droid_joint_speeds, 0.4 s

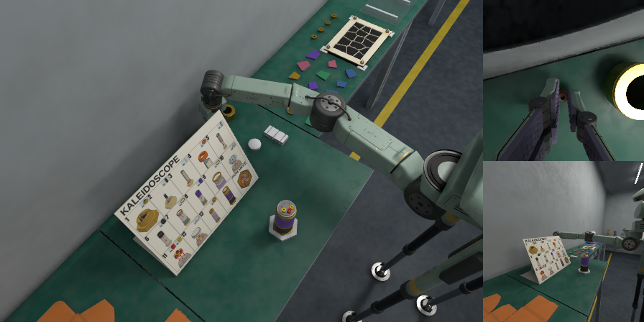R joints 14 93 -90 40 -95 84 -139, 965 58 29, 18 -5 -98, -26 -97 0, 9. Torso joints 618. Base. Camera 357 626 1088, 34 -40 -85, -80 -61 -3

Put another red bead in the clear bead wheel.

[0.56, 0.17, 0.10, 1.04, 0.11, 0.20, 0.47, 0.93, 0.000, 0.000, 0.000, 0.000]
